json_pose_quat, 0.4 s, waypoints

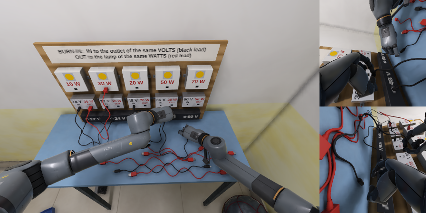R 592 -147 44, 70 -9 -71, 31 93 19, 12, tips 17 27 108, 26 66 109, 6 43 75, -13 40 66. L 597 -10 178, 69 1 -73, -22 96 -19, 2, tips 17 -32 108, 25 -57 109, 6 -45 66, -13 -42 59. Base. Camera 131 2 726, 70 2 -72, 3 -100 0
{"right": {"position": [0.592, -0.147, 0.044], "rotation": [0.380, 0.185, 0.906, 0.029], "gripper": 0.012, "thumb": [0.017, 0.027, 0.108], "index": [0.026, 0.066, 0.109], "middle": [0.006, 0.043, 0.075], "ring": [-0.013, 0.040, 0.066]}, "left": {"position": [0.597, -0.010, 0.178], "rotation": [0.366, -0.138, 0.919, -0.049], "gripper": 0.002, "thumb": [0.017, -0.032, 0.108], "index": [0.025, -0.057, 0.109], "middle": [0.006, -0.045, 0.066], "ring": [-0.013, -0.042, 0.059]}, "base": [0.000, 0.000, 0.000]}

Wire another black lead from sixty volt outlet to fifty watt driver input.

{"right": {"position": [0.590, -0.147, 0.006], "rotation": [0.382, 0.199, 0.902, 0.025], "thumb": [0.017, 0.026, 0.108], "middle": [0.006, 0.043, 0.074], "ring": [-0.013, 0.041, 0.066]}, "left": {"rotation": [0.367, -0.142, 0.918, -0.048], "gripper": 0.000, "thumb": [0.019, -0.037, 0.106], "index": [0.024, -0.051, 0.106], "middle": [0.006, -0.045, 0.065], "ring": [-0.014, -0.042, 0.058]}, "base": [0.000, 0.000, 0.001]}
